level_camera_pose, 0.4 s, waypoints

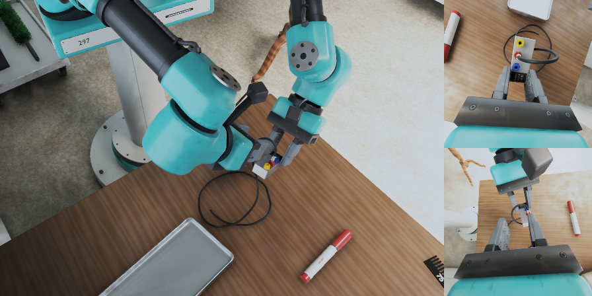R 47 601 472, 56 67 48, 68 -4 -74, 36. L 111 690 514, -43 74 -52, -78 -1 63, 29. Camera 1562, 0 79 61, 100 0 0
R512650368556567548568496426036 L528673379457574448422499563029

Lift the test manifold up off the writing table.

R515654370560565547564498423036 L526671380447571453435502576000
